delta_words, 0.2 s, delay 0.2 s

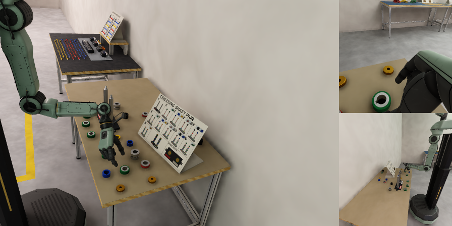R -151 872 964, 50 86 -11, -21 0 -98, 46, tips 20 11 149, 19 100 150, 8 53 90, -13 48 80. Base. Camera 947, 7 51 86, 99 -13 0

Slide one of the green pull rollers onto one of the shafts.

R right 5 down 12 near 6 cw 2 close 1t500500500i500500500r500500500
